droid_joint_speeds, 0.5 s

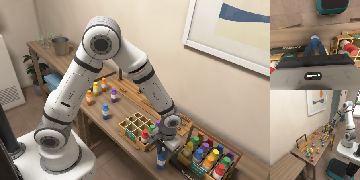R joints 40 23 124 0 33 -41, 387 -274 89, 0 0 -100, -1 100 0, 24. Torso joints 512. Base. Camera -86 -542 793, 58 57 -58, 73 -69 6

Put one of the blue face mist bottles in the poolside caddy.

[-0.02, -0.22, -0.07, 0.00, 0.29, 0.02, 0.84, 0.000, 0.000, 0.000, 0.000]
